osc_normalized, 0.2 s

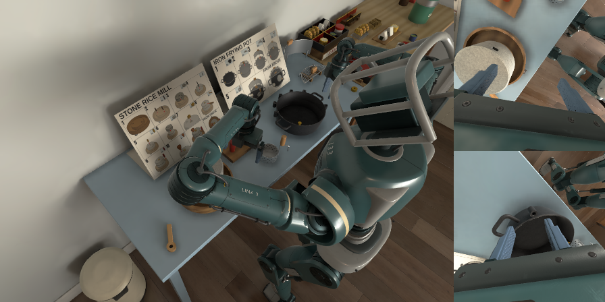R 377 -424 132, -9 27 -96, -79 56 23, 54. L 359 146 233, 0 1 -100, -95 -31 0, 110. Base. Camera -34 601 1032, 43 -42 -80, -69 -72 1

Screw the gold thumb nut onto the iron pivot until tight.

[-0.020, -0.299, -0.082, -0.094, 0.018, -0.172, 0.01, 0.000, 0.000, 0.000, 0.000, 0.000, 0.000, -1.00, 0.000, 0.000, 0.000]
